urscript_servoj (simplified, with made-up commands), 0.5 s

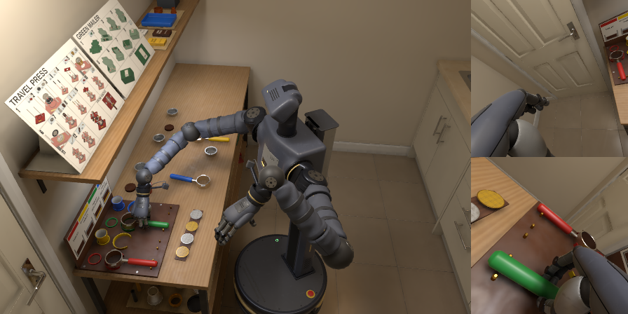R joints 68 35 -84 64 101 -46 -41, 646 -169 38, 0 0 -100, 52 86 0, 21, tips 15 27 124, 24 62 126, 6 63 125, -10 43 56, -22 42 51. L joints 112 73 -60 112 92 -106 39, 421 350 485, 0 0 -100, -100 0 0, 96, tips 15 12 123, 21 -106 124, 4 -106 125, -13 -107 122, -28 -104 102. Torso joints 692. Base. Camera 710 1037 1440, -29 -69 -66, -92 40 -1
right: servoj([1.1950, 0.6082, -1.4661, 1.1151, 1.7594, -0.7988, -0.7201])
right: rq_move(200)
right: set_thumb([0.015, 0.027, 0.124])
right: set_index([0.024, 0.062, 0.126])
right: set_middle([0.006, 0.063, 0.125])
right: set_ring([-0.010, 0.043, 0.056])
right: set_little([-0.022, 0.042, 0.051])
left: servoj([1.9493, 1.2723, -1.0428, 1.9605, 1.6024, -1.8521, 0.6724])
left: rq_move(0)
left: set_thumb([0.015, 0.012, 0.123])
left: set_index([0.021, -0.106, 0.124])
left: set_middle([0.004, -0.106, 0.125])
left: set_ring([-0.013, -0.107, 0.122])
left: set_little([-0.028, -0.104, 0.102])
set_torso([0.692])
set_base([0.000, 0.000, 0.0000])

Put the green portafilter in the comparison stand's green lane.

right: servoj([1.1802, 0.5996, -1.4618, 1.0996, 1.7593, -0.7910, -0.7341])
right: rq_move(239)
right: set_thumb([0.017, 0.049, 0.118])
right: set_index([0.022, 0.049, 0.122])
right: set_middle([0.005, 0.053, 0.121])
right: set_ring([-0.011, 0.044, 0.055])
right: set_little([-0.021, 0.042, 0.051])
left: servoj([1.9495, 1.2740, -1.0422, 1.9618, 1.6034, -1.8521, 0.6723])
